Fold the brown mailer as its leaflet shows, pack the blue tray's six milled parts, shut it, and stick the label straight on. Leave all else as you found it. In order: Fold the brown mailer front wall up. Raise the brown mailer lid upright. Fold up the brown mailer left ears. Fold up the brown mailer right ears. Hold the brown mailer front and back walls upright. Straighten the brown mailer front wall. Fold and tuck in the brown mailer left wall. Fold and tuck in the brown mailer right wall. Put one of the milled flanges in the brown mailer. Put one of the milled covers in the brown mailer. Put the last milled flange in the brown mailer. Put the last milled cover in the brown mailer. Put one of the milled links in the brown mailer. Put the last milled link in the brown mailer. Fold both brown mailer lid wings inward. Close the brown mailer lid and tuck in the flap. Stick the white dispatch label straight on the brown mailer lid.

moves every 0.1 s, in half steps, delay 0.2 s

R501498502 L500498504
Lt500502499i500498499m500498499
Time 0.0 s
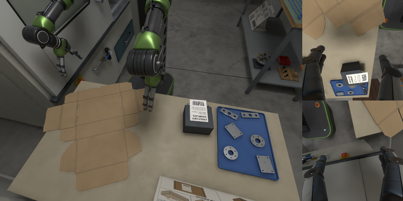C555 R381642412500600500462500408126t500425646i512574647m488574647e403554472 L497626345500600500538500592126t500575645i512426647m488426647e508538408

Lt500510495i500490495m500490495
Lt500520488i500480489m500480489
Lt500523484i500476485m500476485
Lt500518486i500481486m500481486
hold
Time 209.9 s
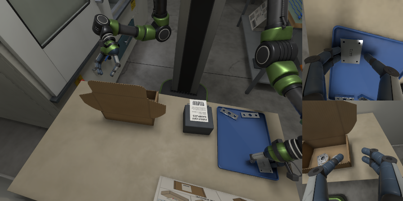C555 R439628381480557421403500525044t500469645i512530647m488530647e508625463 L602662285502600500400502509055t500536645i512464646m488464647e615599369

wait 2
L501504504t500492500i500508500m500508500
L503504503t500489501i500512500m500512500
L505504502t500488500i500512500m500512500
Lt500499500i500501500m500501500
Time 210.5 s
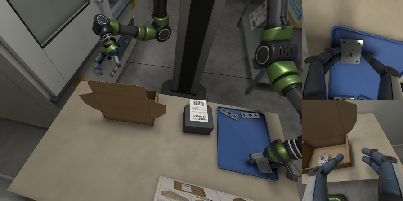C555 R439628381480557421403500525044t500469645i512530647m488530647e508625463 L602662284501600500400501509049t500534645i512467647m488467647e614599369

Lt500494498i500502499m500502499
L503504503t500489497i500506498m500506498
L503496503t500487497i500508498m500507498
L503486503t500487497i500509498m500509498
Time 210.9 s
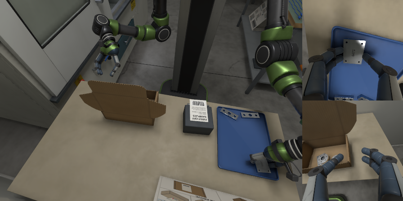C555 R439628381480557421403500525044t500469645i512530647m488530647e508625463 L602662284501600500400501509044t500532645i512470647m488470647e615599369

L501468504492500501500
L501454504486500501500
L500462506487500501500i500510498
L500478504494500500500
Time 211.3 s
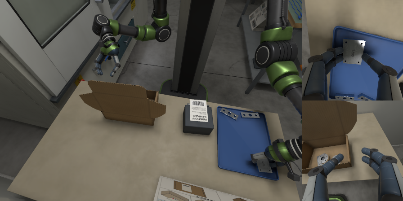C555 R439628381480557421403500525044t500469645i512530647m488530647e508625463 L603659284501600497400501509043t500531645i512470647m488470647e615601372

hold
hold
hold
L497450503482500503500
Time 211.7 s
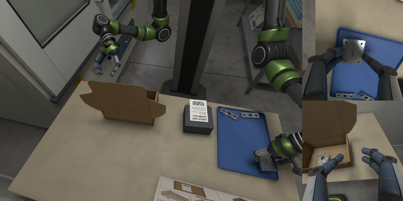C555 R439628381480557421403500525044t500469645i512530647m488530647e508625463 L603655285501600493400501509043t500531645i512470647m488470647e615603373

L490406506465500505500
L466388518461498505500
L440402528469498504500
L409436543483494500500
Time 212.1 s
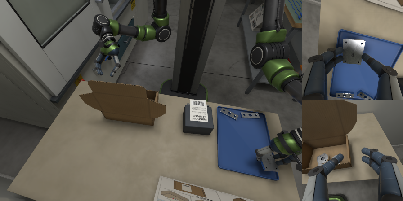C555 R439628381480557421403500525044t500469645i512530647m488530647e508625463 L601646285499598481400500508043t500531645i512470647m488470647e614608380

L392466552492492497500
L383486564499492496500
L384492570500492496500
L387494578501490497500
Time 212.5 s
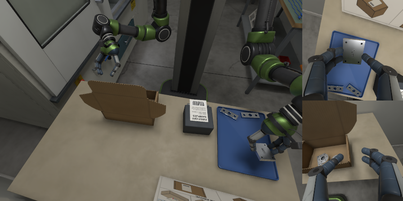C555 R439628381480557421403500525044t500469645i512530647m488530647e508625463 L585635292500595470400502504043t500531645i512470647m488470647e607613389

L391496582500490500500
L396496589501490502500
L399496592501490502500
L402494593500490504500
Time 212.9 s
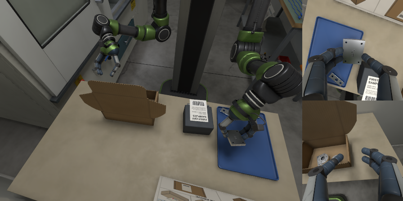C555 R439628381480557421403500525044t500469645i512530647m488530647e508625463 L567634304503595470400503499043t500530645i512470647m488470647e602617397

L402492595500490504500
L402492593500490506500
L401492591501490508500
L396494585501490508500
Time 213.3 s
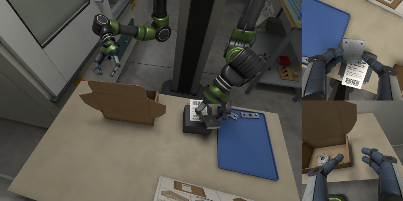C555 R439628381480557421403500525044t500469645i512530647m488530647e508625463 L549633321504596471400502493043t500530645i512470647m488470647e598620407

L392496580504492509500
L386498569504494509500
L382500560504494509500
L376502552505496507500
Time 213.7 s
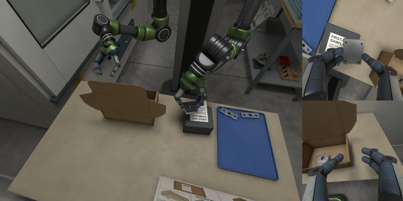C555 R439628381480557421403500525044t500469645i512530647m488530647e508625463 L528632338501596472401497486043t500530645i512470647m488470647e593621414

L373502542505496507500
L371502532506498504500
L369502527
L368502525505500502500
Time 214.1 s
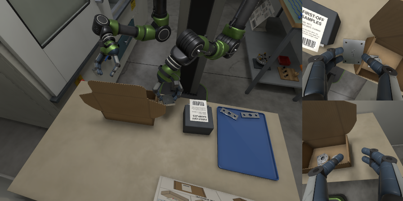C555 R439628381480557421403500525044t500469645i512530647m488530647e508625463 L508633346499597475402494483043t500530645i512470647m488470647e586619413

L371500528504502500500
L371500534506502500500
L374504540507502501500
L382518545511502500500
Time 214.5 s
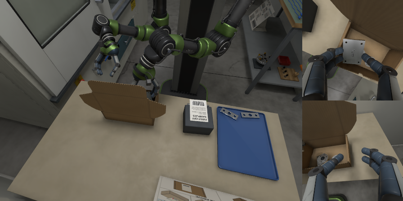C555 R439628381480557421403500525044t500469645i512530647m488530647e508625463 L481634352499598478402495483043t500530645i512470647m488470647e567610409

L399530545513502499500
L435526532511502500500
L472512516
L497502503503500501500
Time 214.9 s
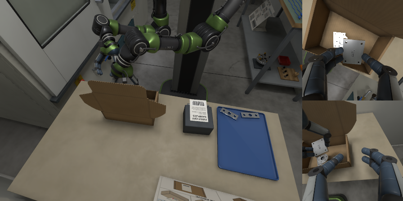C555 R438628381480557421403500525044t500469645i512530647m488530647e508625463 L462637359500599484401497483043t500530645i512470647m488470647e556602408

hold
hold
L502534499509500501500
L501570497516500498500
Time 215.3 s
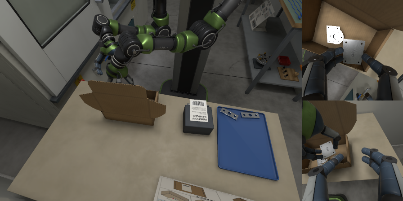C555 R439628381480557421403500525044t500469645i512530647m488530647e508625463 L458639361500599487401497483043t500530645i512470647m488470647e553600407

L501596497520500496500
L501594497518500497500
L504572500513500499500
L504542500
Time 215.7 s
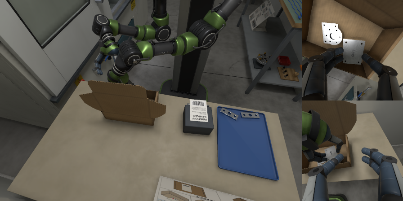C555 R439628381480557421403500525044t500469645i512530647m488530647e508625463 L458652361502600496401501483043t500530645i512470647m488470647e552598404

L503518501
hold
hold
hold
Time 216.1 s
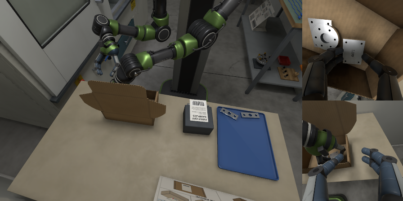C555 R439628381480557421403500525044t500469645i512530647m488530647e508625463 L458659361502600500401502483043t500530645i512470647m488470647e551597403

Lt500494499i500505499m500505499
L503498503t500501500i500501500m500501500
Lt500502500i500498500m500498500
Lt500502500i500497500m500497500
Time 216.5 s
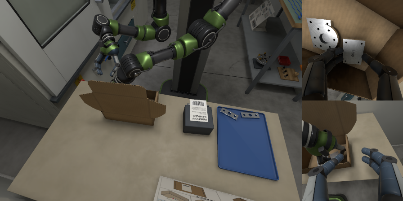C555 R439628381480557421403500525044t500469645i512530647m488530647e508625463 L458660361502600500401502483044t500531645i512470647m488470647e551597403

Lt500503500i500496500m500496500
Lt500504500i500496500m500495500
hold
Li500498500m500498500
L500468500496500501500
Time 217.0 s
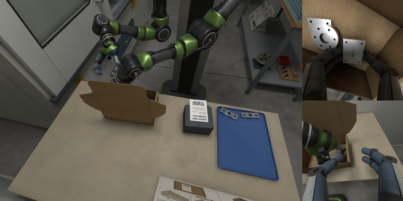C555 R439628381480557421403500525044t500469645i512530647m488530647e508625463 L458660361502600500401502483052t500535645i512466647m488466647e552597403

L498416501488502503500
L499370503480502504500
L505348507474500504500
L507374508475498503500
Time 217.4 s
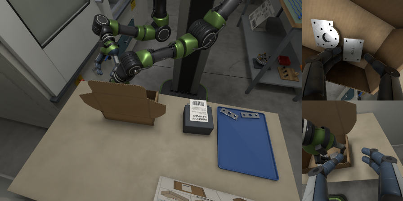C555 R439628381480557421403500525044t500469645i512530647m488530647e508625463 L458651361501600496401500484055t500537645i512465647m488464647e553599405

L507424506
hold
hold
hold
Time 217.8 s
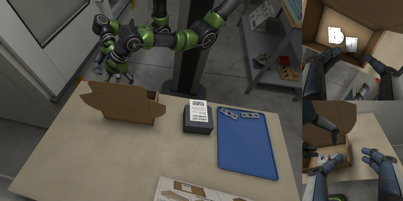C555 R439628381480557421403500525044t500469645i512530647m488530647e508625463 L458632361498599484401495484055t500537645i512465647m488464647e553600408

hold
L556506480496498501500t500495501i500505500m500505500
L615514458493498503500
L659520445493496503500t500495500i500505500m500505500
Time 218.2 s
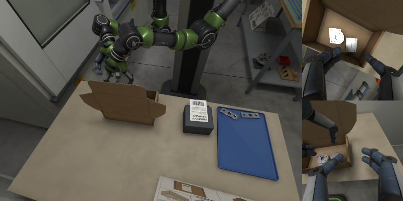C555 R439628381480557421403500525044t500469645i512530647m488530647e508625463 L459632361499599483401496484055t500537645i512465647m488464647e554601408

L669516450493496503500t500495500i500505500m500505500
L672512455493492503500t500495499i500503499m500503499
L673508463491490504500t500486497i500510498m500510498
L673504470491488504500t500495499i500504499m500504499
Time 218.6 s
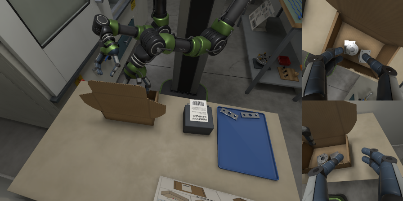C555 R439628381480557421403500525044t500469645i512530647m488530647e508625463 L481634352497598479402493482044t500531646i512470647m488470647e570612409

L675500473491486506500t500503501i500500501m500500501
L678496476494482507500i500497501m500497501
L679494478494476507500t500504501
L678492481495472509500
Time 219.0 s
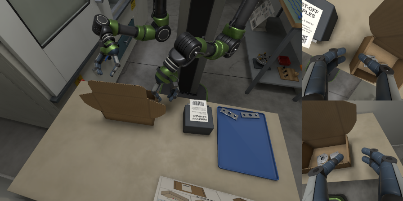C555 R439628381480557421403500525044t500469645i512530647m488530647e507625463 L516635345494596473404487475034t500526645i512475646m488475646e595622419

L676494481494466511500
L676498481494460513500
L676504481497454514500
L673516487501450513500
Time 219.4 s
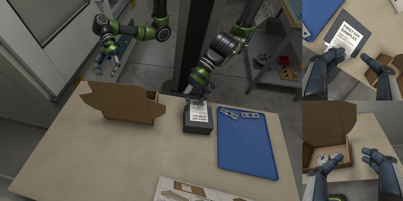C555 R439628381480557421403500525044t500469645i512530647m488530647e507625463 L547634341493595469411480459037t500528645i512473646m488473646e610625432

L667534493504450511500
L643570501517454506500
L610600506529464501500
L565588506527478498500
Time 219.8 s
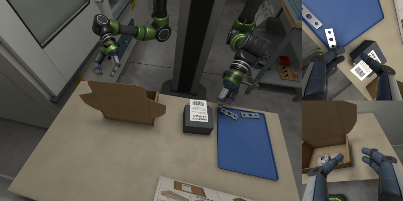C555 R439628381480557421403500525044t500469645i512530647m488530647e507625463 L578638338494595469429474434037t500528645i512473646m488473646e613624445

L529556503516490498500
L507522501507496497500
hold
hold
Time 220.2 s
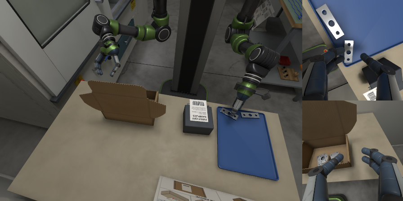C555 R439628381480557421403500525044t500469645i512530647m488530647e507625463 L589651339497598482438484423037t500528645i512473646m488473646e612624445

hold
hold
L500514500510500498500
L498530501521500498500
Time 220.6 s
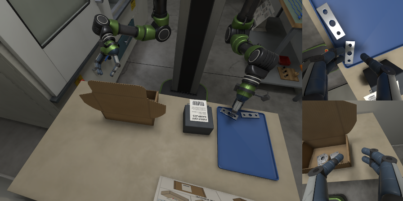C555 R439628381480557421403500525044t500469645i512530647m488530647e507625463 L589652339498598483439485423037t500528645i512473646m488473646e612624444

L497538499528500495500
L499538498528500495500
L499530498518500497500
L500522500
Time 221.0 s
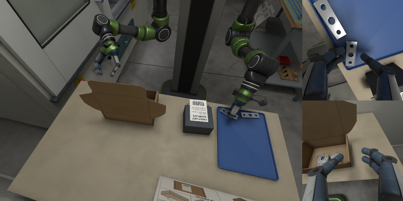C555 R439628381480557421403500525044t500469645i512530647m488530647e507625463 L588658339501600497438498421037t500528645i512473646m488473646e611625437

L500516500
L500512500
L500508500500500500500
L500504500
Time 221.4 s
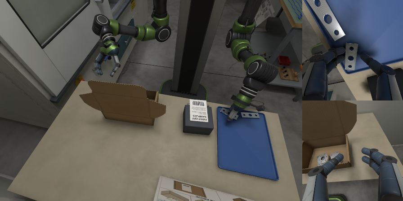C555 R439628381480557421403500525044t500469645i512530647m488530647e508625463 L588662339501600501438501421037t500527645i512473646m488473646e611625435

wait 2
Lt500502501
Lt500503501
Lt500498501i500504500m500504500
Lt500489500i500512500m500512500
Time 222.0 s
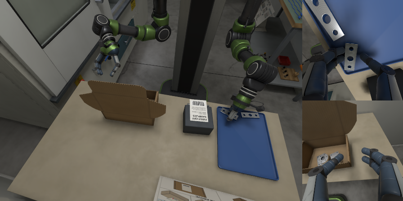C555 R439628381480557421403500525044t500469645i512530647m488530647e507625463 L588662338501600501438501421036t500526645i512473646m488473646e611625435

L501504504t500489500m500512500
Lt500488500i500512500m500512500
Lt500498499i500501499m500501499
Lt500494496i500503497m500504497
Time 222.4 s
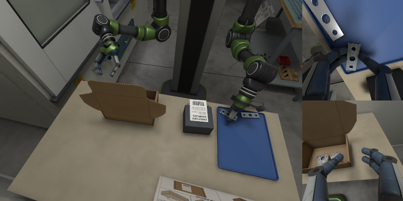C555 R439628381480557421403500525044t500469645i512530647m488530647e507625463 L588662338501600500438501421024t500521646i512480647m488480648e611625435

Lt500489495i500506496m500507496
L503496503m500507497
L503486503i500508498m500508498
L501466504494500500500
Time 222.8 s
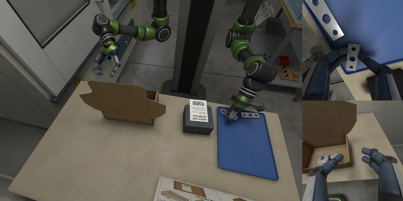C555 R439628381480557421403500525044t500469645i512530647m488530647e507625463 L588662339501600501438501421023t500521645i512480646m488480646e611625435

L501454504486500501500
L500462504
hold
L501494502498500501500
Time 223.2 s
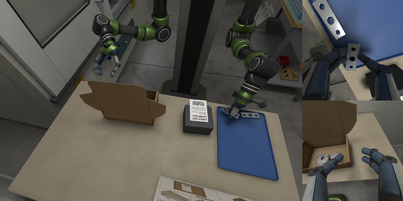C555 R439628381480557421403500525044t500469645i512530647m488530647e507625463 L588657339500600496438497421023t500520645i512480646m488480647e611625436

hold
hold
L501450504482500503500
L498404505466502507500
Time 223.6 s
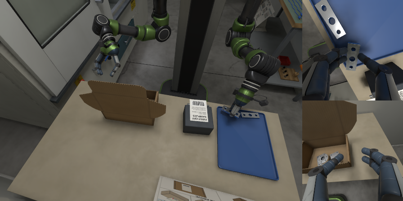C555 R439628381480557421403500525044t500469645i512530647m488530647e507625463 L588655339500600495438496421023t500520645i512480646m488480647e612625438

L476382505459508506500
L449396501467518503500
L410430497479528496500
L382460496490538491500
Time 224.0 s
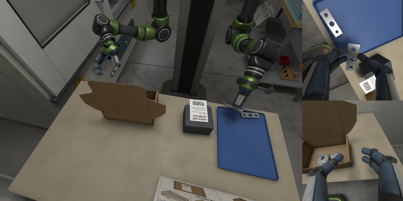C555 R439628382480557421403500525044t500469645i512530647m488530647e508625463 L584638339496597474435478427023t500520645i512480646m488480647e613624443

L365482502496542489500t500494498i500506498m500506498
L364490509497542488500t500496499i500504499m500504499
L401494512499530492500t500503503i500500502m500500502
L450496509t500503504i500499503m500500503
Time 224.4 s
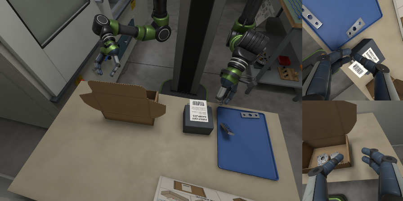C555 R439628381480557421403500525044t500469645i512530647m488530647e507625463 L565633338496595470420479443005t500510642i512489644m488489644e612625436

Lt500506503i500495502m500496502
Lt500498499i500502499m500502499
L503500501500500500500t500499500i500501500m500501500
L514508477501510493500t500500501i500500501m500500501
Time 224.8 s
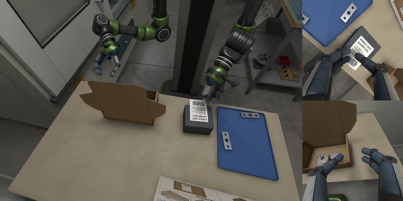C555 R439628381480557421403500525044t500469645i512530647m488530647e507625463 L555632340496595470415481452010t500514645i512487646m488487647e609625431

L533520442503526481500t500508501i500493501m500492501
L550530409506540476500t500513500i500487500m500487500
L559532395506550476500t500513500i500487500m500486500
L565532394505554481500m500491500
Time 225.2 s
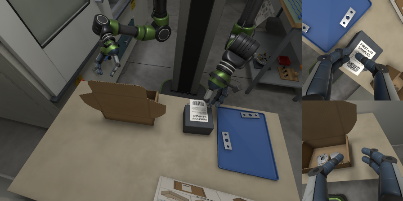C555 R439628381480557421403500525044t500469645i512530647m488530647e507625463 L560635331501596472408490463020t500519645i512482647m488482647e606624423

L569532397504554488500i500495500
L565546409506550493500
L556568426510544498500
L538568450511530500500
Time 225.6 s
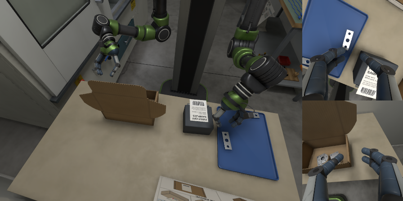C555 R439628381480557421403500525044t500469645i512530647m488530647e507625463 L570641314501597474400499491037t500527645i512474647m488474647e605621410

L520548475509516501500
L508524493
L501508502502500499500
hold
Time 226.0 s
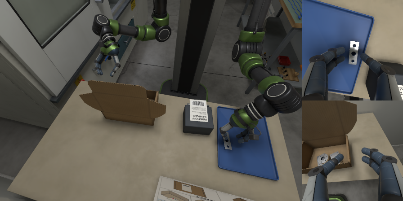C555 R439628381480557421403500525044t500469645i512530647m488530647e508625463 L576652305498598481400499509037t500528645i512473647m488473647e606617398

hold
hold
L500514504510500498500
L499528507520500496500
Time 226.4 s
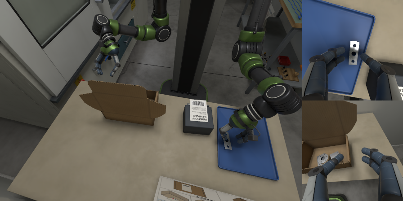C555 R439628381480557421403500525044t500469645i512530647m488530647e508625463 L576652306498598481400500508037t500528645i512473647m488473647e606617398

L498538505528500495500
L499538503528500495500
L499530503520500496500
L501522502
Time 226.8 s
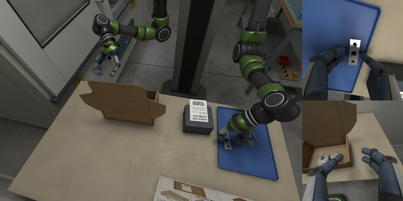C555 R439628381480557421403500525044t500469645i512530647m488530647e508625463 L575658307500600493400501508037t500528645i512473647m488473647e605616394

L501516504
L503512503
hold
hold
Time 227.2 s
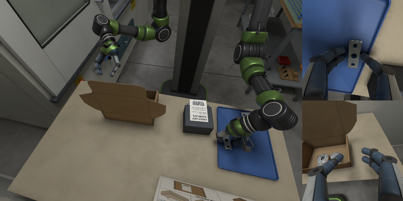C555 R439628381480557421403500525044t500469645i512530647m488530647e508625463 L575662307502600500400502508037t500528645i512473647m488473647e605614390

L501504502
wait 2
Lt500493501i500508500m500509500
Lt500489500i500512500m500512500
Lt500498500i500501500m500502500
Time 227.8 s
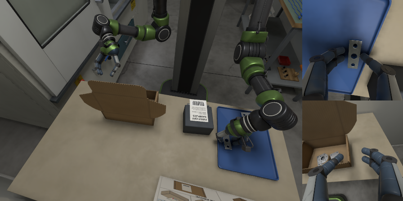C555 R439628381480557421403500525044t500469645i512530647m488530647e508625463 L575662307501600500400501508037t500527645i512473647m488473647e605614391

Lt500494498i500504499m500504498
Lt500494498m500504498
hold
Lt500495499
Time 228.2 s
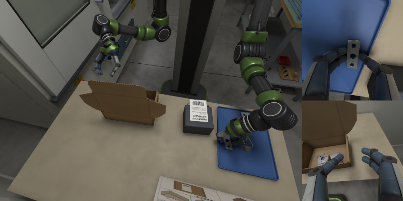C555 R439628381480557421403500525044t500469645i512530647m488530647e508625463 L575662307501600500400501508025t500522645i512479646m488480646e605614390

hold
L503502501
L503498501
L503492501
L503486501
L501474502498500501500
L501464504494500500500
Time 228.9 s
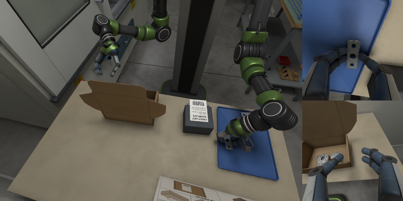C555 R439628381480557421403500525044t500469645i512530647m488530647e508625463 L575661307502600500400502508024t500522645i512480647m488480646e605614390

L501466504494500500500
L501478504
L501490502498500501500
hold
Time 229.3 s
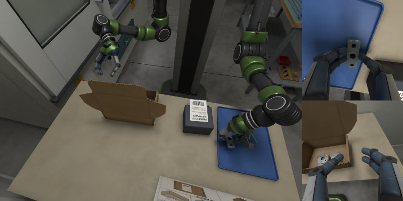C555 R439628381480557421403500525044t500469645i512530647m488530647e508625463 L576656307501600497400502508024t500522645i512480647m488480646e605614391

hold
L494456502490500502500
L487414505482500503500
L467394513477498503500
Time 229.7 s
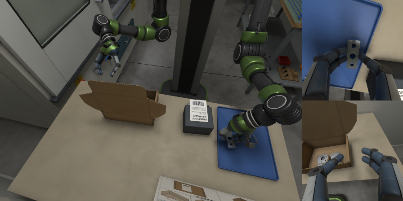C555 R439628381480557421403500525044t500469645i512530647m488530647e508625463 L575654307501600495400501508024t500522645i512480647m488480646e605615392

L447406523478496500500
L423438539484492498500
L404464551488488498500
L396484563493486499500
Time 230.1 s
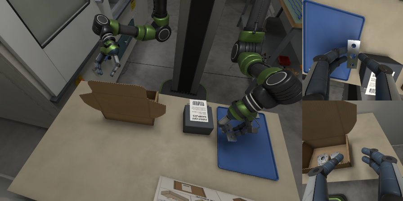C555 R439628381480557421403500525044t500469645i512530647m488530647e508625463 L567637310501598482400502506024t500522645i512480647m488480646e602616396

L396490568495486498500
L398492573494488500500
L401494576494488502500t500496499i500504498
L403494580493488505500
